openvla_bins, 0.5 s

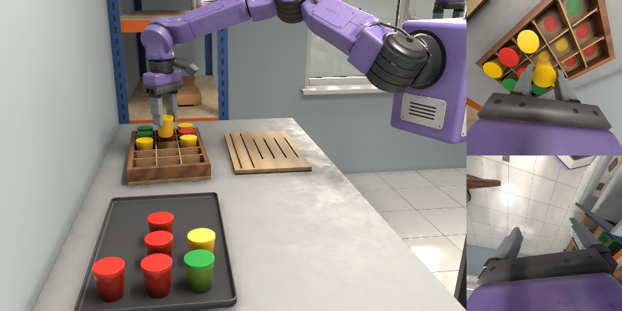R 710 -414 1469, 1 94 35, -84 19 -50, 94. L -180 -98 1158, 1 94 34, -57 28 -77, 44. Base. Camera 425, -1 -94 -35

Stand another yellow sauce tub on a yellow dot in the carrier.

128 128 128 128 128 128 255 130 163 140 130 128 128 113 128 128 128
